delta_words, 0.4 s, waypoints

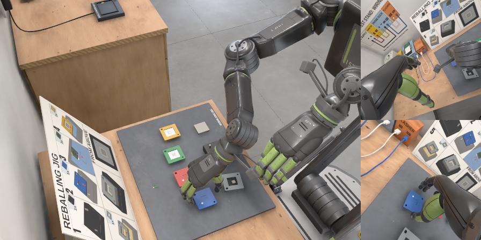R 38 915 555, -1 100 0, -93 -1 -36, 67, tips 15 6 124, 24 88 125, 6 88 125, -10 40 66, -21 39 60. L 203 674 487, 0 100 0, 91 0 42, 96, tips 15 12 123, 21 -106 124, 4 -106 125, -13 -107 122, -28 -104 102. Camera 960, -2 74 67, 100 3 0

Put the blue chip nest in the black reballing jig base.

R right 3 down 21 tipaway 0 open 1t500500500i500500500m500499500r500500500l500500500 L right 0 tipaway 0
